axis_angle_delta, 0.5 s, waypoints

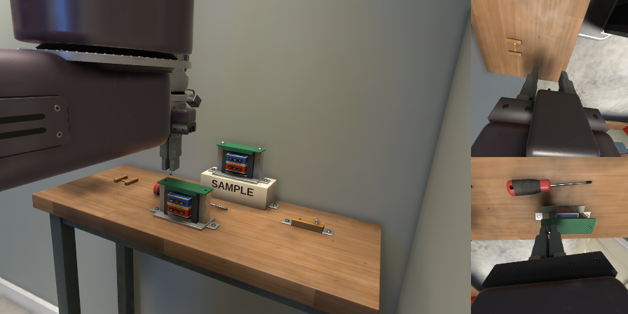R 401 -2 117, 0 -1 -100, 17 -99 1, 8. L 381 214 148, -1 0 -100, -100 0 1, 43. Base. Camera -141 -394 323, 88 39 -27, 42 -90 7

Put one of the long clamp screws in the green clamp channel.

right position: -0.3 0.8 -0.9; rotation: 0.12 0.07 0.99 3.5; gripper: 0.0
left position: 0.0 0.0 0.0; rotation: 1.00 -0.02 -0.03 0.1
base: 0.0 0.0 0.0
